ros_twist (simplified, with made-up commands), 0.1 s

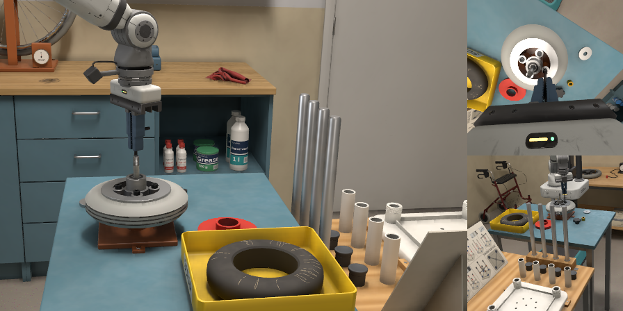R 547 270 175, 0 0 -100, -52 85 0, 5. Base. Camera 511 -932 534, 18 94 -30, 98 -18 4

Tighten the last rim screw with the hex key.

twist: {linear: {x: 0.009, y: 0.004, z: 0.004}, angular: {x: 0.00, y: 0.02, z: 2.21}}
gripper: {position: 0.000}
cmd_vel: {linear: {x: 0.000, y: 0.000}, angular: {z: 0.00}}
